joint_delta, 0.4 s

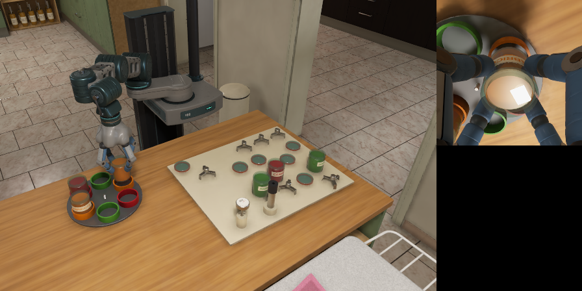R joints 106 -66 61 29 -71 90 11, 429 -417 104, 0 0 -100, 94 34 0, 51, tips 0 -35 156, 35 0 156, 0 35 157, -35 0 157. Torso joints 580. Base. Camera 1382 -676 847, -67 46 -58, 56 83 0

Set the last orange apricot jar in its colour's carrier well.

R521476550449491500513485t500522490i468500485m500466483r534500483 B500500500
